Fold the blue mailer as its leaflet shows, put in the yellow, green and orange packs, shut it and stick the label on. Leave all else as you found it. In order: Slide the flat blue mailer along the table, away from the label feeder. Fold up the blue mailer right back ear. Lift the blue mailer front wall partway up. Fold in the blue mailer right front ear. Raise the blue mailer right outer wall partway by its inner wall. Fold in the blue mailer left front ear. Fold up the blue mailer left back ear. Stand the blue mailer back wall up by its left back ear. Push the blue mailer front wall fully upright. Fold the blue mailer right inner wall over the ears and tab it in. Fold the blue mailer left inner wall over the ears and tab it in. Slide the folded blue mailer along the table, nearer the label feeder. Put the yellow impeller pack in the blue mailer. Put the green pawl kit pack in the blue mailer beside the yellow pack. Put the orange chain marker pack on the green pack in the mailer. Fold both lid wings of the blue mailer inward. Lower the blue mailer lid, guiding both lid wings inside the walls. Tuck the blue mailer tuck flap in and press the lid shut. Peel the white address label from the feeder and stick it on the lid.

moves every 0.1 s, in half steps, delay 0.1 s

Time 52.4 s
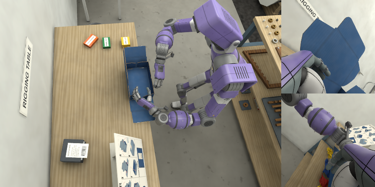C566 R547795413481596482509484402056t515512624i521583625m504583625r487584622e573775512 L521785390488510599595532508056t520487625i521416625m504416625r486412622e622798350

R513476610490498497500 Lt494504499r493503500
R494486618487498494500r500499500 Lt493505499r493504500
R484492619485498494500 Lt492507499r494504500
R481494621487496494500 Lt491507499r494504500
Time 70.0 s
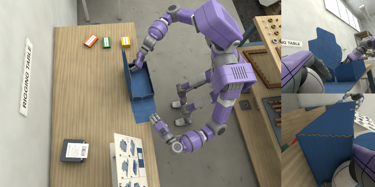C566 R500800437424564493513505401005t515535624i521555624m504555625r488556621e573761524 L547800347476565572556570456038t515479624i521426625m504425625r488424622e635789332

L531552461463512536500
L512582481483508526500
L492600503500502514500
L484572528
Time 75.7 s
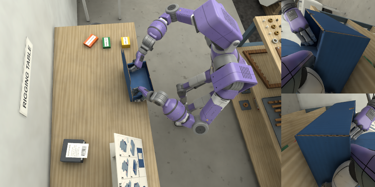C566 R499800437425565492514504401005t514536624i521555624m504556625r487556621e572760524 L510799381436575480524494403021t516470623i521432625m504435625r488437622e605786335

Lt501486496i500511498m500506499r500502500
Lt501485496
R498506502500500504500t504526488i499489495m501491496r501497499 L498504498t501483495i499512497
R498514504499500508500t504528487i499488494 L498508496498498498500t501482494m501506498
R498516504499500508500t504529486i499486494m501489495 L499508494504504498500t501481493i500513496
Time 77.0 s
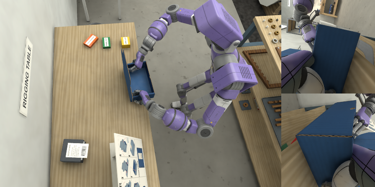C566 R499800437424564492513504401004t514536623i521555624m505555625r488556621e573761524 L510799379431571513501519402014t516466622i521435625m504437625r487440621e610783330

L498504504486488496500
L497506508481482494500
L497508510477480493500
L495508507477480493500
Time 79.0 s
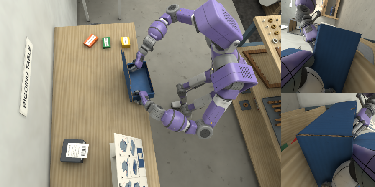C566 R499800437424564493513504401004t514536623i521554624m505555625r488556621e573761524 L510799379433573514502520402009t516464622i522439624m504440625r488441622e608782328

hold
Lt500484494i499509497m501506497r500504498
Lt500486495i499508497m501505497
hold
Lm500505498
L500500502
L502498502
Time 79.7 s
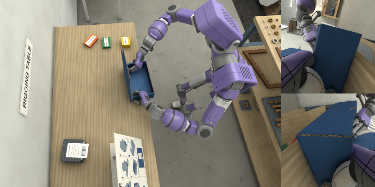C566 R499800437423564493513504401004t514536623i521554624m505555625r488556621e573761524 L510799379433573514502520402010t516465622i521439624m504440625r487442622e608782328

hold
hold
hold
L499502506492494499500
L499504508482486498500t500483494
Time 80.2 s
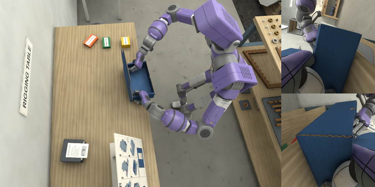C566 R499800437424564492514504401004t514536623i521554624m505555625r488556621e573761524 L511799379433574510504517402010t516465622i521439624m504440625r488442622e608781328

L499504510478480497500t501480492i499510497m500506497
L499504512476478495500t501477490i499511496m500507496r501504499
L497506512476480495500t502476490i499512496
L497506510478480495500t502475489i500511496m501506497
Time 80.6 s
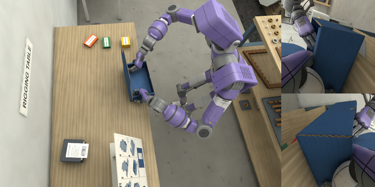C566 R499800437424564492513504401004t514536623i521554624m505555625r488556621e573760524 L511799380435575490517502402009t515466623i520440624m504442623r488443621e606782330

L497506506486488496500m501505498r500501500
Lt502474488i500509497
L500506502r500499500
hold
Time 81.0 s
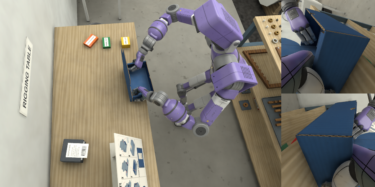C566 R499800437424564492513504401004t514536623i521554624m505555625r488556621e573760524 L510799380437575480524494403009t515466623i520441623m504442623r488443621e604782331

hold
L500506500510508503500r500503499
L500504496519518506500
L501502494522522505500
L498500496521522507500
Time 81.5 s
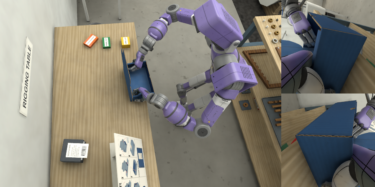C566 R499800437424564492514504401004t514536623i521554624m505555625r488556621e573760524 L511799380434574492515503401008t515464622i520441624m504442623r488443621e607781327

L498500496523520507500t503473488i500512496m500508498r500504499
L498500496523520507500
L498500498515514506500
L498500500r501505498
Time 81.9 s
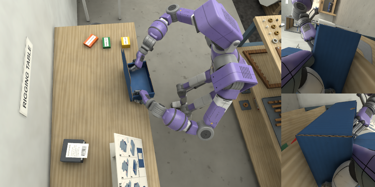C566 R499800437423564492514504401004t514536623i521554624m505555625r488556621e573760524 L511799380431572513501519402006t516464622i521443624m504444624r488444622e609780326

Lt502474489
Lt502473488
hold
hold
L500506504487488510500t500481493i500505498m500504498r500504498e513510506
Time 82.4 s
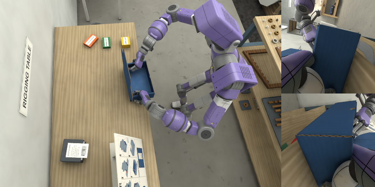C566 R499800437423564492513504401004t514536623i521554624m505555625r488556621e573761524 L511799380431572512502519402005t516464622i521443624m504444624r488444622e609780326

L501510508470474516500t500486496i500502500m500503499r500503499
L501516512468470518500t499486495i500504499m500505498r500505498
L499524512470472518500t499482493i499508498m501508497
L499530508480482514500t500480492
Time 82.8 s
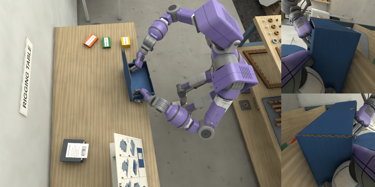C566 R499800437423563492513504401004t514536623i521554624m505555625r488556621e573760524 L511799380426565483522499402005t516464623i521444624m504444625r488444621e611784330

L500538504t501481493i499509497m501506498r500503499
L500548500
L500552500t503482493
L500552500i500507498
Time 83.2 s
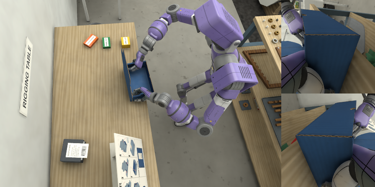C566 R499800437423564492513504401004t514536623i521554624m505555625r488556621e573760524 L511800380426564478525497403004t514465623i520445624m504445625r487445621e611786332

L500550500t504482494i500506498
L500534500
L498518500
L498514500
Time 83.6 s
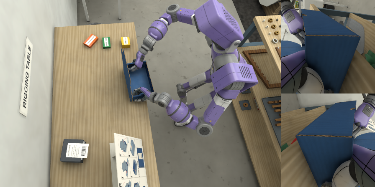C566 R499800437424564492513504401004t514536623i521554624m505555625r488556621e573760524 L511800380427565478525496403005t513465623i520446624m504445625r487445621e611786332

hold
hold
hold
R496512502499496506500 L504512500499500508500
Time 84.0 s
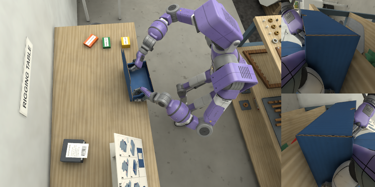C566 R499800437423564492513504401004t514536623i521554624m505555625r488556621e573760524 L511800380426564478525496403005t514465624i521445624m504445625r487445621e611786332

R492508501499494506500 L506508501499496508500
R486506500 L496508500
R476506499 L478506497499502506500t502483494e495504509
R458506497497502506500 L454508494499504506500
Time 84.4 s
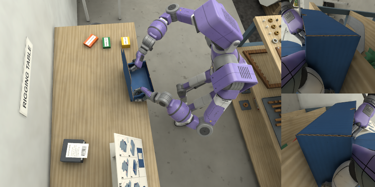C566 R497800437423563491516505401004t515536623i521554624m505555625r488556621e571759524 L510799380426563477527496404005t514465624i521445624m504445625r487445621e611787334

R442506495497504506500 L436508492499506506500
R436508492500504504500 L429508491500508504500
R436508492500506504500 L429508491500508504500
R436506494499506506500 L429508491499508506500
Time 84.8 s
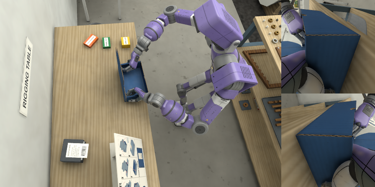C566 R487800435423564494512505401004t515536623i521554624m505555625r488556621e565759517 L498800378426563479524496403005t515465624i521445624m504445625r487445621e600783335

R442506495499504506500t502523491i499490496m500492497 L434508492499508506500t500487496i500505498m500504498
R460506497t501508498i500497499m500497499r500499500 L458506495t500495499i500502500m500501500r500501500
R482504498499502506500t500499500i500501500m500501500r500501500 L482506498t500501500i500499500m500499500r500499500
Rt500499500i500501500r500502500 L496506500t500501500i500499500m500498500r500498500
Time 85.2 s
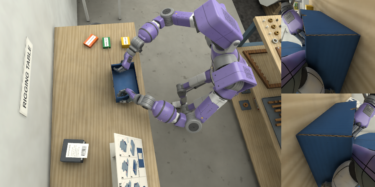C566 R478800434423564496509505401005t515535624i521555624m505555625r488556621e562759513 L487799377425563481520495402006t515466624i521445625m504445625r487445621e593780337

R496500502t500499500i500502500m500502500r500502500 L500498500500502502500t499501500i500498500m500498500r500497500
R498488502500500498500t500498500i500502500m500502500r500503500 L504464500502502486500t499502500i500497500m500497500r500497500
R500474502501500492500t500495500i500506500m500507500r500507500 L508426501506500466500t499501499
R502462500501500488500t500494500i500507501m500507500 L516416500508500453500t500507499i500492500m500490500r500491500
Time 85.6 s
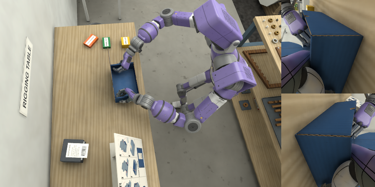C566 R478798435425566496509505401012t515532624i521558624m505559625r488560621e561757513 L488791377432572483519495402012t515468624i521442624m504442625r487442621e588775336

R504462500502500486500t500496500 L529422495509500447500t500502500i500496501m500495500r500495500
R502464500502500484500t500499500m499502500r499502500 L552428474505500458500t500507501i500491501m500492500r500490500
R504466500502500484500t500499500i500503500m499503499r499503500 L573430450506500470500t500500501i500498501m500499500r500498500
R508466499502500482500t500496500i500506500m499505499r500506500 L585436432509492479500t501499500
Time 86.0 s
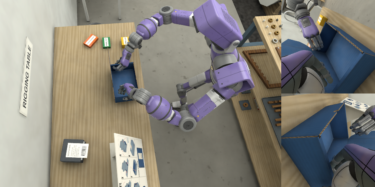C566 R479791435432573497509505401021t515528624i521564625m504564625r488565621e558752512 L497777374455588486518494402024t514473624i521435625m504434625r487434621e581763331

R510470499503500478500m500505500 L583446428514482484500r500502500
R508474501503500478500 L568460440520470482500e547500457
R508476503503500478500r500501500 L550472456527462477500t500499500
R511476507503500478500 L538480466531458474500
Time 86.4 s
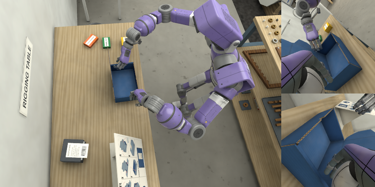C566 R481785435443582499510506401030t515524624i521570625m504569625r488570621e555747510 L514767361469595492533503406021t515471624i521435626m504435625r487435621e591762321

R515472512502500480500t500497500i500503500m500503500r500503500 L534484468533454474500
R520472519502500484500t500491500i500509500m500509500r500509500 L534486470531456474500
R521472525501500488500t500490500i500510500m500510500r500510500 L534484470531456474500
R520476531503500492500e509480523 L532484472531456474500
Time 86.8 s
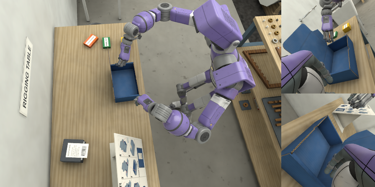C566 R485779438455589500511506401041t515519624i521575625m504575625r488576621e554743512 L522763354489599509564514425021t515471624i521435626m504435625r487435621e599763317

R520480533e514482530 L532486472529458475500
R522480535500500498500 L534488470529456475500
R524480535 L534488470531454474500
R522480533 L534486472531458476500
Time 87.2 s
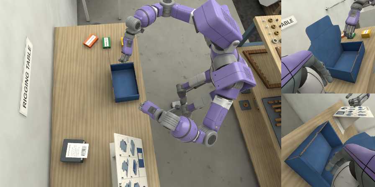C566 R491773447457590501511506401051t515514624i521580625m504580625r488580621e558740519 L531759348501594533590514458021t515471624i521435626m504435625r487435621e608764313

R522482535 L536486470531458476500
R522480535 L536488470531456474500
R520482533 L533490474529460475500
R512488520 L520492482518474484500
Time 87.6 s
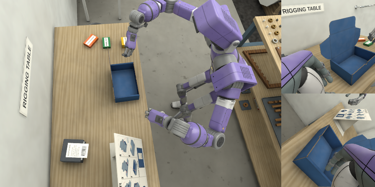C566 R495769453457590501511506401051t515514624i521580625m504580625r488581621e563738525 L538756343503585553599504487021t515471624i521435626m504435625r487435621e618764311

R505498507
hold
hold
hold
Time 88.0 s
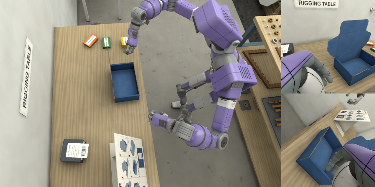C566 R496769455457591501511506401051t515514624i521580625m504580625r488581621e564738526 L539755342503582558600500495021t515471624i521435626m504435625r487435621e619764310

hold
R500500500 L502502500
R504498500
L502500498
hold
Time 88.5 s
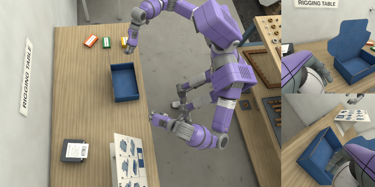C566 R497768455458591501511506401051t515514624i521580625m504580625r488581621e564738526 L540755342503582557600500495021t515471624i521435626m504435625r487435621e619764310

hold
hold
B503497500
B510491500
B518483500
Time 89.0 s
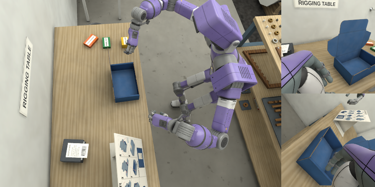C566 R496768455457590501511506401051t515514624i521580625m504580625r488581621e562738528 L539755342503582558600500495021t515471624i521435626m504435625r487435621e618764312

R495504505 L493502505 B526476500
B532472500
B535469500
B535468499
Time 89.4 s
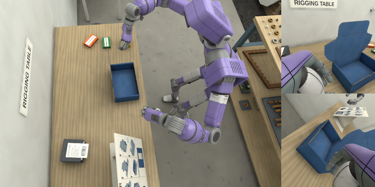C566 R481768466457590501511506401051t515514624i521580625m504580625r488581621e548738538 L524755353503582557600500495021t515471624i521435626m504435625r487435621e603764322

B532471499
B527475500
B520481500
B512489500
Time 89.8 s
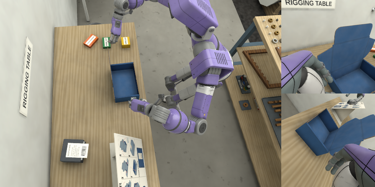C566 R467769477458591501511506401051t515514624i521580625m504580625r488581621e535738547 L509755363503582557600500495021t515471624i521435626m504435625r487435621e590764331

hold
hold
hold
hold
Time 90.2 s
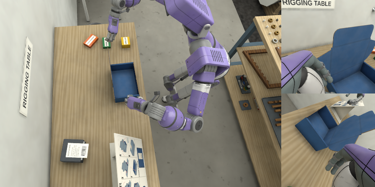C566 R467768477458591501511506401051t515514624i521580625m504580625r488581621e534738548 L509755363503582557600500495021t515471624i521435626m504435625r487435621e589764332

hold
hold
hold
R514506504495524495500t500499500m500501500r500501500
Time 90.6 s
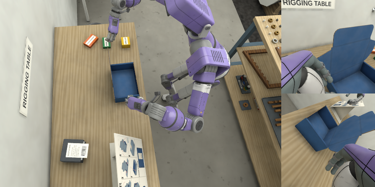C566 R466768477458591501511506401051t515514624i521580625m504580625r488581621e534738548 L509755364503582557600500495021t515471624i521435626m504435625r487435621e589764332

R527514511489548489500t500493500i500506500m500506500r500506500
R533518514486558486500t500488500i500512500m500512500r500512500
R533518512485558488500t500489500m500511500r500511500
R531518512487556488500i500507500
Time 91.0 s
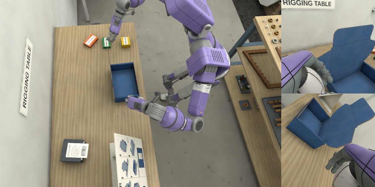C566 R473772480467594508472498404071t515504624i521590625m504590625r488591622e541739555 L509755364503582557600500495021t515471624i521435626m504435625r487435621e589764332

R531518512488558486500
R531518514486558486500
R531518514486558486500
R531516514486558486500
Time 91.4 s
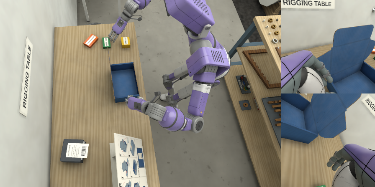C566 R480776483480598509434494425076t515502624i521593625m504592625r488593621e546739558 L509755364503582557600500495021t515471624i521435626m504435625r487435621e589764332

R531518514488558486500
R531518514488558486500e507500505
R531516514486558486500
R530518516486558486500
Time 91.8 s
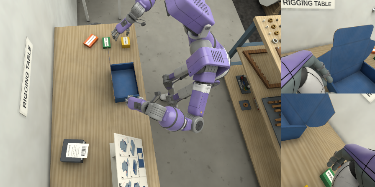C566 R486779485492599506410495456076t515502624i521593625m504592625r488593621e548740560 L509755364503582557600500495021t515471624i521435626m504435625r487435621e589764332

R528518515487554488500
R519512508493534493500
hold
R500500500
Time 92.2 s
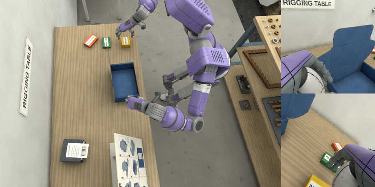C566 R492782488499600500401499486076t515502624i521593625m504592625r488593621e549741560 L509755364503582557600500495021t515471624i521435626m504435625r487435621e589764332

R498500500500500498500
R500500500
hold
hold
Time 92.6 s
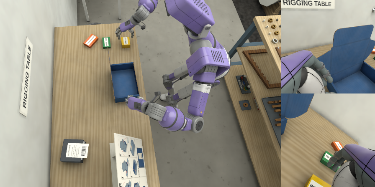C566 R492782488500600500401500487076t515502624i521593625m504592625r488593621e549741559 L509755364503582557600500495021t515471624i521435626m504435625r487435621e589764332

R500500500
R500524500
R500564500
R500582500
R500572500
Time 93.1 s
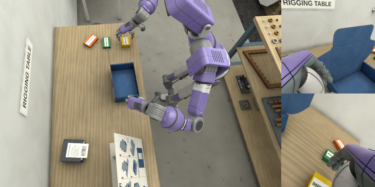C566 R492793488500600500401500486076t515502624i521593625m504592625r488593621e550745559 L509755364503582557600500495021t515471624i521435626m504435625r487435621e589764332

R502548500
R500518500
R500504500
hold
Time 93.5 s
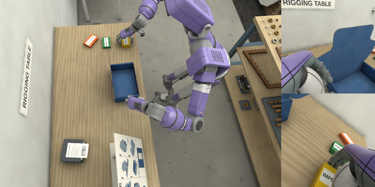C566 R492800488500600500401500486076t515502624i521593625m504592625r488593621e551748559 L509755364503582557600500495021t515471624i521435626m504435625r487435621e589764332

Rt500507500i500495500m500495500r500495500
hold
Rt500507500i500495500m500495500r500495500
Rt500506500i500495500m500495500r500495500
Rt500505500i500495500m500495500r500495500
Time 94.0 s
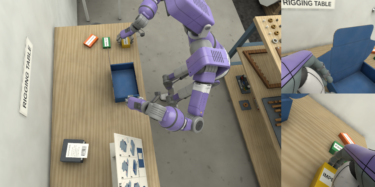C566 R492800488500600500401500486062t515509624i521587625m504587625r488587621e551748559 L509755364503582557600500495021t515471624i521435626m504435625r487435621e589764332

Rt500505500i500495500m500495500r500495500
Rt500500501i500495500m500495500r500495500
Rt500503500i500499500m500499500r500495500
Rt500509500i500497500
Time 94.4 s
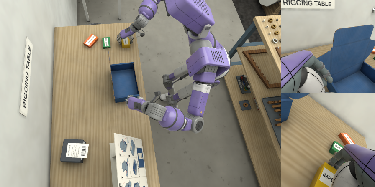C566 R492800488500600500401500486058t515510624i521582625m504582625r488582621e551747559 L509755364503582557600500495021t515471624i521435626m504435625r487435621e589764332

Rt501515499i500496500m500499500r500499500
Rt501515499i500494500
Rt500515498i500493499m500496499
Rt500513498i500492499m500495499
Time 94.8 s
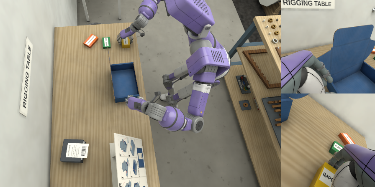C566 R492800488500600500401500486055t516513624i521583625m504583625r488583622e551747559 L509755364503582557600500495021t515471624i521435626m504435625r487435621e589764332

R500502500
hold
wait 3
R500462500
R500424498e490468503
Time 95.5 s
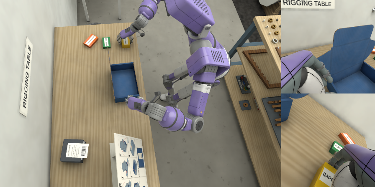C566 R492797488500600500401500486055t515513624i521582625m504583625r488583622e551747559 L509755364503582557600500495021t515471624i521435626m504435625r487435621e589764332

R500410486e478468497
R500414470
R502436434t499513499
R504460400500498500500
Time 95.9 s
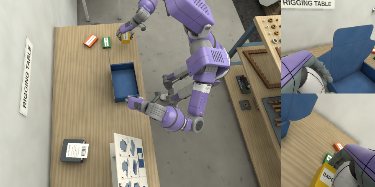C566 R492778477500600500401500486055t515512624i521582625m504583625r488583622e542743554 L509755364503582557600500495021t515471624i521435626m504435625r487435621e589764332

R504478382
R505492378e414520391
R505498376500498500500e426514382
R505500378e440512380
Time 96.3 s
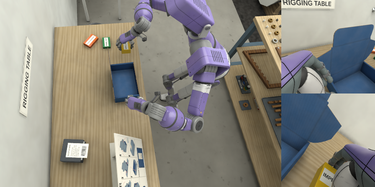C566 R493776454500600500401500485055t515512624i521582625m504583625r488583622e524748531 L509755364503582557600500495021t515471624i521435626m504435625r487435621e588764332

R505502378e452508379
R507502378500498500500e462504379
R506502380e474500382
R507502378e482482385
